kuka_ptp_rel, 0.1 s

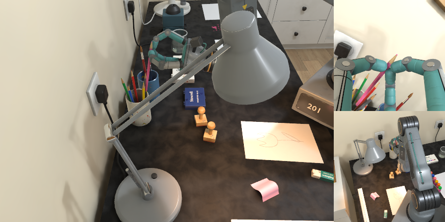R joints 49 56 136 60 -146 146, 430 -427 259, 64 -75 17, -77 -64 4, 5, tips 0 -13 132, 9 6 131, -5 5 132. Torso joints 514. Camera 801 68 624, -47 -55 -69, -73 68 -5

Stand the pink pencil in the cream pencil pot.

PTP_REL {A1 -0.05, A2 1.61, A3 -1.27, A4 0.27, A5 -0.30, A6 0.10}
GRIP(0.0)
